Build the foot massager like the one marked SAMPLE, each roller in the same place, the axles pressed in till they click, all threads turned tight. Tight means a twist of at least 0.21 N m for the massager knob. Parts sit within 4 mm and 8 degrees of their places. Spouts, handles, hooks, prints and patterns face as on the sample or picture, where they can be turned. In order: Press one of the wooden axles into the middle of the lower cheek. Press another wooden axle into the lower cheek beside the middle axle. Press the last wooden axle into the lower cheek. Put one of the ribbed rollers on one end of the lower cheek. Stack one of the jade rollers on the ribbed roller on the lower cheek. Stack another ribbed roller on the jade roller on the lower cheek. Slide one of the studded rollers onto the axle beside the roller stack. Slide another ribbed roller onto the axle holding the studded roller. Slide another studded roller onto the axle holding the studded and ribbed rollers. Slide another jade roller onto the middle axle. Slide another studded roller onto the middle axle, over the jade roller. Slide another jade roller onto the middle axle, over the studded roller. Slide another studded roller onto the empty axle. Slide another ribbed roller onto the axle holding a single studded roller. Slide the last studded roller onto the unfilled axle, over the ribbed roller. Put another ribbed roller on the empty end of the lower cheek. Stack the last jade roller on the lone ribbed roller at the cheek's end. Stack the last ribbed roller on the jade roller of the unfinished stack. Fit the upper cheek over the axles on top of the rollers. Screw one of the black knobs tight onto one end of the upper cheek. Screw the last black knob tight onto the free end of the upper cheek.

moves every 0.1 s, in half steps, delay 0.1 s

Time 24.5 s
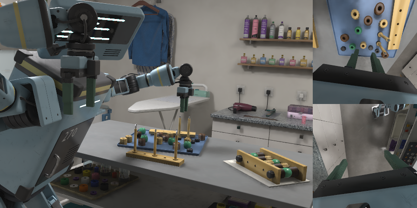C509 R458539464500600500523500597110e387503442 L541580710499600499542501591036e468547708

L537514570
L526516544
L514516523
L505516507
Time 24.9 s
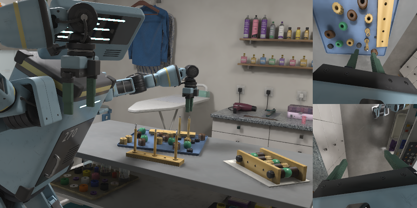C509 R458539464500600500523500597110e387503443 L549582725500600499542501591036e478546703

L501514502
L500510500
hold
hold
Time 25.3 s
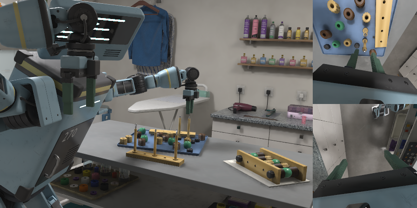C509 R458539464500600500523500597110e387503443 L549585726500600500542500591036e478546703

hold
L500514500
L500530500
L500550500
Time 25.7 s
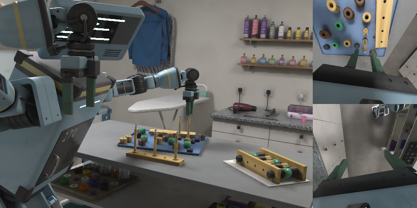C509 R458539464500600500523500597110e387503443 L549587726500600500542500591036e477547704

L500562500
L498562501
L498554501
L500540500
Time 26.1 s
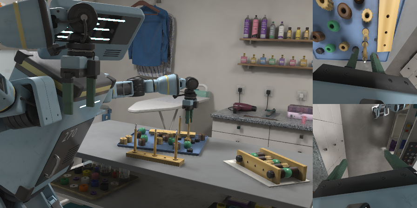C509 R458539464500600500523500597110e387503443 L549599726500600500542500591036e476550705

L502526499
L499512498
hold
L500500500
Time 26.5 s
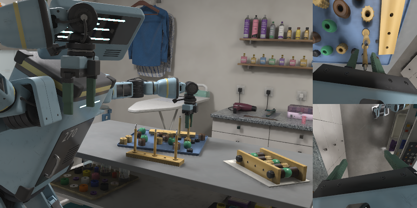C509 R458539464500600500523500597110e387503443 L549604726500600500542500591036e475551705

hold
L500500500500500500464
L500500500
hold
hold
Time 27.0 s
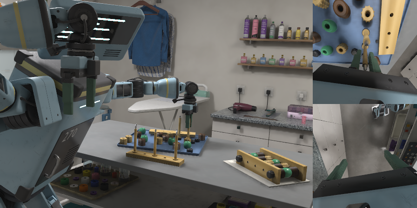C509 R458539464500600500523500597110e387503443 L549604726500600500542500591016e475551705

hold
hold
L500498500
L500486500
L499472498
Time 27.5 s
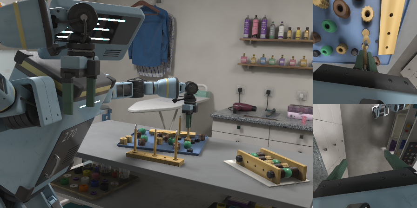C509 R458539464500600500523500597110e387503443 L549604726500600500542500591011e475551705

L495460487
L489454470
L478460444
L469470418
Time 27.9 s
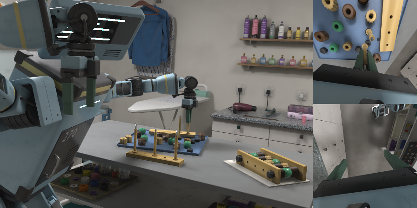C509 R458539464500600500523500597110e387503443 L547595721500600500542500591011e473550706

L465480404
L463486399
L463490399
L464492396
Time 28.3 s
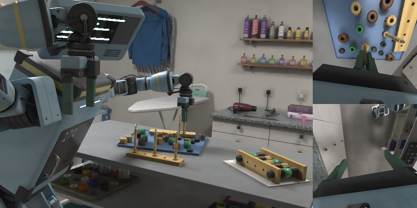C509 R458539464500600500523500597110e387503443 L540591701501600501542499591011e465549709

L464490396
L464490396
L463490399
L463490399
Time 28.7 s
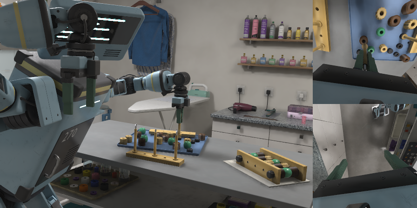C509 R458539464500600500523500597110e387503443 L532588676501600501542499591011e464548710

L464490396
Re498500501 L464490396e533494486
L465490398e540490482
L465488400e545492478
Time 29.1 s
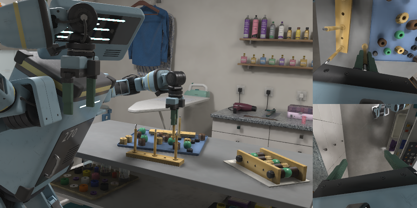C509 R458539464500600500523500597110e387503443 L524586654501600500542499591011e471548707

L464494402499502503500e550494474
L467496410
L476502430
L484508453
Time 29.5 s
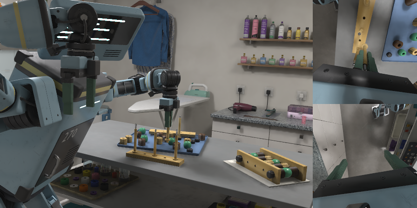C509 R458539464500600500523500597110e387503443 L518585637500600500542500591011e479547702

L492514477
L498520494
L500518500
L500514500
